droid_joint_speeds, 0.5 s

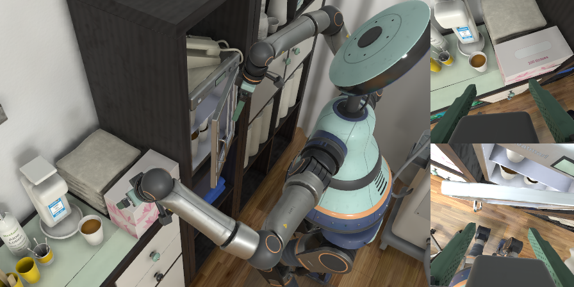R joints 146 -8 -104 76 -44 82 -121, 352 108 335, 24 2 -97, 29 -96 5, 80. L joints 28 100 0 81 110 -87 -20, 410 548 324, 55 -16 -82, -24 -97 3, 80. Torso joints 275. Camera -102 974 1230, 36 -57 -74, -84 -54 2

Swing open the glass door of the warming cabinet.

[0.02, -0.12, 0.06, 0.04, -0.06, -0.27, -0.05, 0.00, 0.28, -0.52, -0.30, -0.54, -0.16, 0.47, -0.68, 0.00, 0.001]
